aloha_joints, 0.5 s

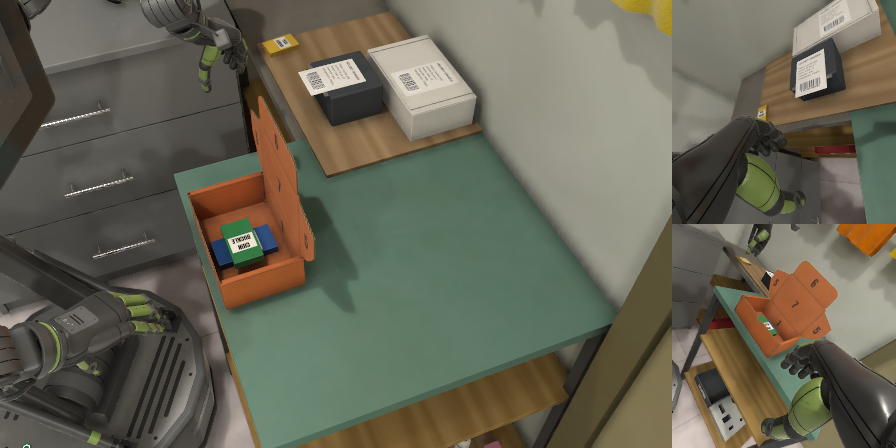R joints -24 69 22 132 99 -58 -34, 323 -245 901, 10 19 -98, 48 85 21, 70, tips 15 4 125, 21 89 126, 4 89 125, -13 90 122, -27 91 109. L joints 110 66 -117 141 68 -105 132, 321 314 906, -12 -1 -99, -48 -87 7, 64, tips 15 -8 124, 21 -86 125, 4 -86 125, -13 -87 121, -27 -88 109. Torso joints 371. Base. Camera 699 -680 1728, -11 63 -77, 99 16 -1
[1.914, 1.151, -2.044, 2.465, 1.181, -1.834, 2.304, 0.66, 0.015, -0.008, 0.124, 0.021, -0.086, 0.125, 0.004, -0.086, 0.125, -0.013, -0.087, 0.121, -0.027, -0.088, 0.109, -0.415, 1.200, 0.380, 2.309, 1.724, -1.006, -0.588, 0.73, 0.015, 0.004, 0.125, 0.021, 0.089, 0.126, 0.004, 0.089, 0.125, -0.013, 0.090, 0.122, -0.027, 0.091, 0.109, 0.371, 0.000, 0.000, 0.000]

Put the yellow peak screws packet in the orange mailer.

[1.907, 1.412, -2.009, 2.174, 1.096, -1.915, 2.323, 0.67, 0.015, -0.007, 0.124, 0.021, -0.087, 0.125, 0.005, -0.087, 0.125, -0.013, -0.087, 0.121, -0.027, -0.088, 0.109, -0.415, 1.201, 0.380, 2.309, 1.723, -1.006, -0.587, 0.73, 0.015, 0.005, 0.125, 0.021, 0.090, 0.126, 0.004, 0.089, 0.125, -0.013, 0.089, 0.121, -0.027, 0.091, 0.109, 0.371, 0.000, 0.000, 0.000]
